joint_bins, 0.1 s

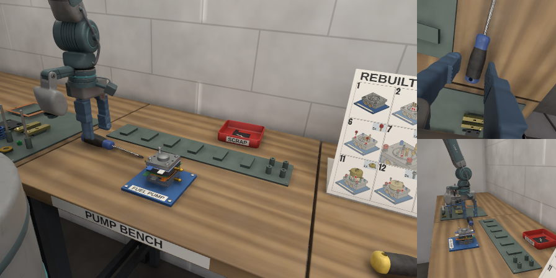R joints -13 38 122 0 20 -74, 467 103 44, 0 0 -100, -100 4 0, 46. Torso joints 291. Base. Camera -52 -417 372, 85 30 -43, 36 -93 7

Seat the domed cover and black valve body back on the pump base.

127 124 125 103 145 171 193 128 128 128 128
